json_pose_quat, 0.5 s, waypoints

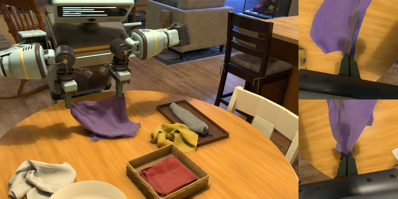R 409 -201 132, -6 0 -100, 100 0 -6, 2. L 406 23 134, -7 0 -100, -100 0 7, 2. Base. Camera 1450 -469 717, -75 47 -47, 51 86 5
{"right": {"position": [0.409, -0.201, 0.132], "rotation": [0.023, -0.707, -0.706, 0.022], "gripper": 0.002}, "left": {"position": [0.406, 0.023, 0.134], "rotation": [0.025, 0.708, -0.705, -0.023], "gripper": 0.002}, "base": [0.000, 0.000, 0.000]}

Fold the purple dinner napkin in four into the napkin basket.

{"right": {"position": [0.411, -0.179, 0.202], "rotation": [0.024, -0.707, -0.706, 0.023], "gripper": 0.003}, "left": {"position": [0.413, 0.054, 0.204], "rotation": [0.053, 0.703, -0.707, -0.052], "gripper": 0.003}, "base": [0.000, -0.001, 0.000]}
